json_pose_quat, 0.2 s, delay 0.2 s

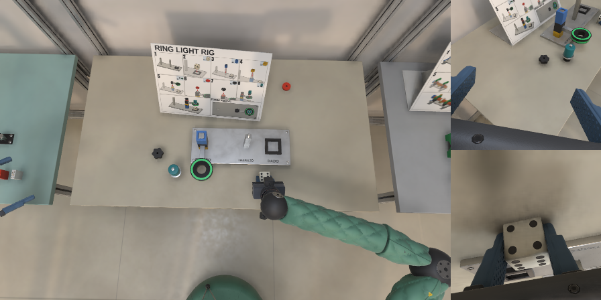R 758 -123 19, 54 4 -84, -6 100 1, 40. L 680 595 340, 58 -65 -50, -81 -53 -24, 110. Base. Camera 587 29 1106, 25 0 -97, 4 -100 1
{"right": {"position": [0.758, -0.123, 0.019], "rotation": [0.283, -0.029, 0.959, 0.012], "gripper": 0.040}, "left": {"position": [0.680, 0.595, 0.340], "rotation": [0.137, 0.732, -0.463, 0.481], "gripper": 0.110}, "base": [0.000, 0.000, 0.000]}

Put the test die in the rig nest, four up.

{"right": {"position": [0.758, -0.124, 0.035], "rotation": [0.282, -0.030, 0.959, 0.011], "gripper": 0.029}}
